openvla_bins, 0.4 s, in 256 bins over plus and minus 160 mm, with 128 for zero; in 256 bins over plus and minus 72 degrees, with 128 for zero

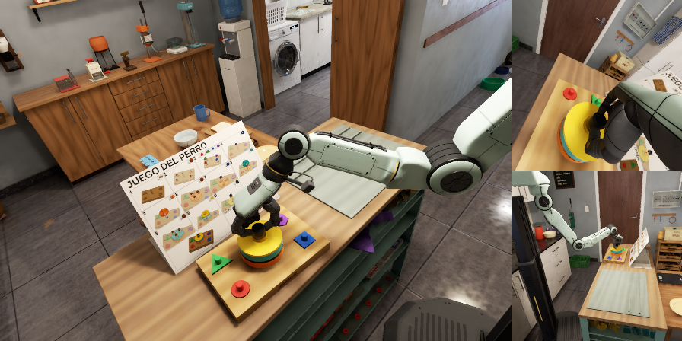R 7 162 754, 13 80 59, -95 28 -16, 14, tips 23 33 128, 23 79 130, 8 54 76, -13 52 68. Base. Camera 1590, -13 -79 -59

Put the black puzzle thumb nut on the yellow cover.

129 128 128 135 169 158 0 128 128 128 128 128 128 128 128 128 128 128 128 128 128 128
